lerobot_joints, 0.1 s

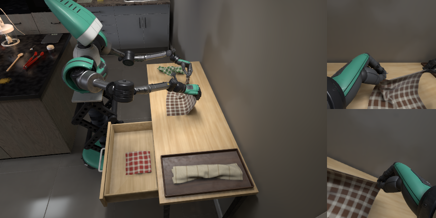R joints 105 43 -121 86 30 -30 98, 689 -194 1023, 41 18 -90, 91 -9 40, 0, tips 14 40 125, 20 51 126, 3 47 125, -13 47 121, -27 49 109. L joints 49 12 -22 65 60 -48 24, 690 46 1020, 10 -80 -59, -99 -5 -10, 0, tips 15 -39 125, 21 -49 125, 5 -49 127, -13 -47 122, -28 -49 110. Torso joints 316. Base. Camera 354 -1139 1863, 9 71 -70, 99 -12 0
{"right_j1.pos": 105.0, "right_j2.pos": 43.0, "right_j3.pos": -121.0, "right_j4.pos": 86.0, "right_j5.pos": 29.9, "right_j6.pos": -30.4, "right_j7.pos": 98.3, "right_grip.pos": 0, "right_thumb_x.pos": 14.0, "right_thumb_y.pos": 40.5, "right_thumb_z.pos": 125.0, "right_index_x.pos": 19.9, "right_index_y.pos": 51.2, "right_index_z.pos": 125.8, "right_middle_x.pos": 3.1, "right_middle_y.pos": 46.7, "right_middle_z.pos": 125.2, "right_ring_x.pos": -12.8, "right_ring_y.pos": 46.9, "right_ring_z.pos": 121.1, "right_little_x.pos": -27.2, "right_little_y.pos": 48.7, "right_little_z.pos": 108.8, "left_j1.pos": 48.6, "left_j2.pos": 12.5, "left_j3.pos": -21.9, "left_j4.pos": 64.8, "left_j5.pos": 60.2, "left_j6.pos": -47.5, "left_j7.pos": 24.0, "left_grip.pos": 0, "left_thumb_x.pos": 15.1, "left_thumb_y.pos": -38.7, "left_thumb_z.pos": 124.9, "left_index_x.pos": 21.1, "left_index_y.pos": -48.9, "left_index_z.pos": 125.1, "left_middle_x.pos": 5.3, "left_middle_y.pos": -48.8, "left_middle_z.pos": 126.5, "left_ring_x.pos": -12.6, "left_ring_y.pos": -46.9, "left_ring_z.pos": 121.5, "left_little_x.pos": -27.6, "left_little_y.pos": -49.2, "left_little_z.pos": 109.6, "t1.pos": 316.2, "forward.pos": 0.0, "left.pos": 0.0, "turn_left.pos": 0.0}

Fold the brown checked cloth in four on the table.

{"right_j1.pos": 102.8, "right_j2.pos": 41.8, "right_j3.pos": -120.1, "right_j4.pos": 83.9, "right_j5.pos": 26.7, "right_j6.pos": -30.4, "right_j7.pos": 99.5, "right_grip.pos": 0, "right_thumb_x.pos": 17.9, "right_thumb_y.pos": 68.1, "right_thumb_z.pos": 112.7, "right_index_x.pos": 19.4, "right_index_y.pos": 34.5, "right_index_z.pos": 119.2, "right_middle_x.pos": 4.7, "right_middle_y.pos": 39.4, "right_middle_z.pos": 121.3, "right_ring_x.pos": -12.8, "right_ring_y.pos": 46.8, "right_ring_z.pos": 121.1, "right_little_x.pos": -27.9, "right_little_y.pos": 49.5, "right_little_z.pos": 109.7, "left_j1.pos": 50.1, "left_j2.pos": 11.5, "left_j3.pos": -22.2, "left_j4.pos": 60.5, "left_j5.pos": 62.3, "left_j6.pos": -46.5, "left_j7.pos": 19.4, "left_grip.pos": 0, "left_thumb_x.pos": 18.6, "left_thumb_y.pos": -66.9, "left_thumb_z.pos": 112.5, "left_index_x.pos": 19.2, "left_index_y.pos": -33.6, "left_index_z.pos": 118.5, "left_middle_x.pos": 4.9, "left_middle_y.pos": -40.1, "left_middle_z.pos": 121.4, "left_ring_x.pos": -12.5, "left_ring_y.pos": -47.0, "left_ring_z.pos": 121.1, "left_little_x.pos": -27.5, "left_little_y.pos": -49.5, "left_little_z.pos": 109.6, "t1.pos": 316.2, "forward.pos": -0.2, "left.pos": 0.1, "turn_left.pos": 0.0}
